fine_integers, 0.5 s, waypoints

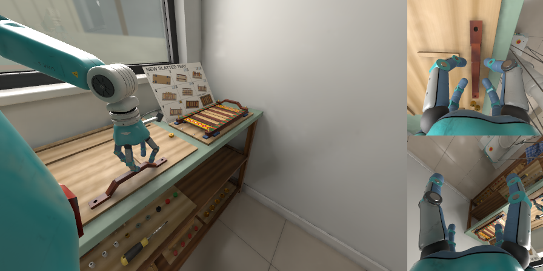R 444 -61 395, 0 0 -100, 0 100 0, 126, tips 0 -73 123, 72 0 123, 0 72 123, -72 0 123. L 241 396 61, 0 0 -100, 73 -68 -1, 46, tips 0 30 123, 29 0 123, 0 -30 123, -29 0 123. Base. Head 42 32. Camera 143 60 330, 63 57 -53, 67 -74 0
44387,-6114,39455,-1,-31403,-5,12610,0,-7257,12321,7238,0,12328,0,7238,12328,-7237,0,12328,24075,39589,6103,-28740,-12543,14,4603,0,2959,12311,2942,0,12279,0,-2984,12295,-2918,0,12273,0,0,0,7307,5564

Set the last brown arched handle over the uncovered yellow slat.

44408,-6106,39447,-2,-31409,-3,12610,0,-7253,12323,7235,0,12329,0,7235,12329,-7235,0,12329,23847,39469,4037,-28737,-12548,27,4597,0,2919,12310,3001,0,12258,0,-2996,12290,-2880,0,12268,-21,0,0,7298,5561
